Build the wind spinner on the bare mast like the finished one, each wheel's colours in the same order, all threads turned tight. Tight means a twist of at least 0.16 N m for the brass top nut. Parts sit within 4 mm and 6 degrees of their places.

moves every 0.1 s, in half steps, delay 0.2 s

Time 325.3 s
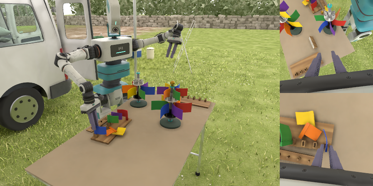C522 R425662518513599494457500410020e369567573 L560588685468591472433500574038e550558765

R500500500500500500481
hold
hold
hold
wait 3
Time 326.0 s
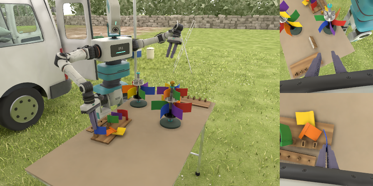C522 R425662518513599494457500410005e369567573 L560588685468591472433500574038e550558765

hold
R500474500
R500446504500498500500
R503422518500494498500
R505414538502486500500
R506424564502478500500
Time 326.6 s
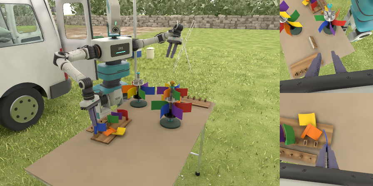C522 R426651519513599494459500409005e365565574 L560588685468591472433500574038e550558765

R510438584502472500500
R511452596500466500500
R511460601502464500500
R511468603502464500500
